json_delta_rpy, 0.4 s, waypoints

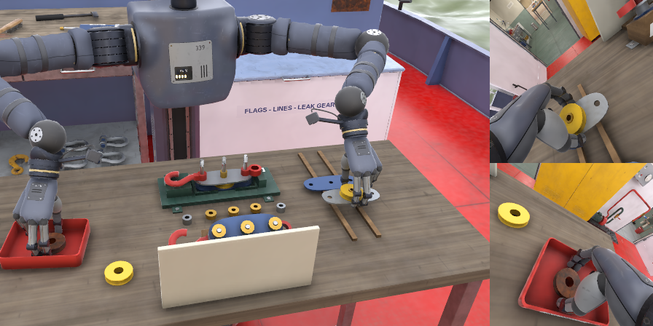R 518 -424 20, 0 0 -100, 91 -43 0, 60, tips 15 9 124, 24 84 125, 6 84 125, -10 43 57, -22 41 51. L 608 257 55, 2 0 -100, -99 11 -2, 54, tips 15 -11 125, 23 -80 125, 5 -80 126, -10 -43 56, -22 -42 51. Base. Camera 1387 -341 734, -78 32 -54, 35 93 4

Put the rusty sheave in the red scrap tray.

{"right": {"position": {"x": -0.9, "y": 0.4, "z": 1.8}, "grip": 0.86, "thumb": {"thumb_x": 0.9, "thumb_y": -13.3, "thumb_z": -0.8}, "index": {"index_x": -1.0, "index_y": 7.9, "index_z": 0.0}, "middle": {"middle_x": 0.0, "middle_y": 9.3, "middle_z": 0.1}, "ring": {"ring_x": 0.0, "ring_y": -1.9, "ring_z": 4.7}, "little": {"little_x": 0.0, "little_y": -1.1, "little_z": 6.0}}, "left": {"position": {"x": -0.3, "y": 0.0, "z": 1.3}, "grip": 0.41, "thumb": {"thumb_x": 0.0, "thumb_y": -30.0, "thumb_z": -6.0}, "index": {"index_x": -0.7, "index_y": 15.8, "index_z": -1.9}, "middle": {"middle_x": -0.2, "middle_y": 14.7, "middle_z": -3.3}, "ring": {"ring_x": -0.2, "ring_y": 0.6, "ring_z": -0.2}, "little": {"little_x": 0.5, "little_y": 0.4, "little_z": 0.3}}}
